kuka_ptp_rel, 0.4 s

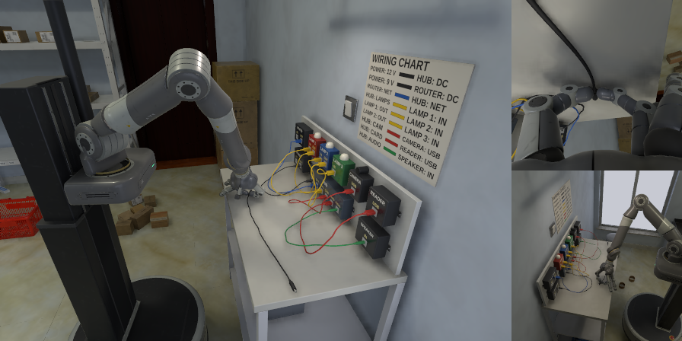R joints 25 55 41 122 -70 5 -92, 519 222 6, 15 47 -87, -93 35 4, 5, tips 0 -18 157, 30 119 162, 0 10 160, -30 117 164. Torso joints 780. Camera 507 -860 671, 4 89 -45, 100 -4 -1

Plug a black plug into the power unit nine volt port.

PTP_REL {A1 5.26, A2 -0.57, A3 6.73, A4 1.15, A5 1.00, A6 5.85, A7 -4.19}
GRIP(0.0)
SET_thumb({thumb_x 0.0, thumb_y -3.5, thumb_z 3.3})
SET_index({index_x 0.0, index_y -10.7, index_z 6.7})
SET_middle({middle_x 0.0, middle_y 8.0, middle_z 6.7})
SET_ring({ring_x 0.0, ring_y -7.5, ring_z 4.9})
